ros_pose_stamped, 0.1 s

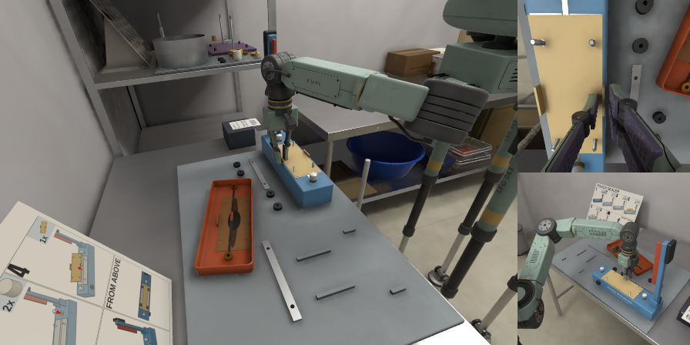R 692 4 897, 0 0 -100, 96 27 0, 14. Base. Camera 749 674 1281, 2 -84 -55, -100 2 -6
pose: {position: {x: 0.6919, y: 0.0042, z: 0.8970}, orientation: {x: -0.604, y: -0.797, z: 0.001, w: 0.002}}
gripper: {position: 0.0140}
base: {forward: 0.0000, left: 0.0000, turn_left: 0.000}

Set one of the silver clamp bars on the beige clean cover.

pose: {position: {x: 0.6918, y: 0.0053, z: 0.9021}, orientation: {x: -0.604, y: -0.797, z: 0.001, w: 0.002}}
